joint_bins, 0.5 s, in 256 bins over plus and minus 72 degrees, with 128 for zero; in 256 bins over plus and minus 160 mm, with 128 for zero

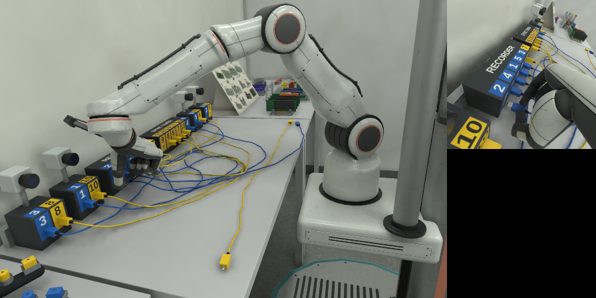R joints -37 32 84 -70 96 117, 649 231 35, 32 -1 -95, 1 -100 1, 1, tips 24 50 154, 26 82 157, 9 64 89, -14 61 79, -31 59 72. Torso joints 344. Base. Camera 86 891 429, 35 -87 -36, -94 -34 -8

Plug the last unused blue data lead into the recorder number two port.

129 131 123 128 131 127 0 128 128 128 128 128 128 128 128 128 128 128 128 128 128 128 128 128 128 128
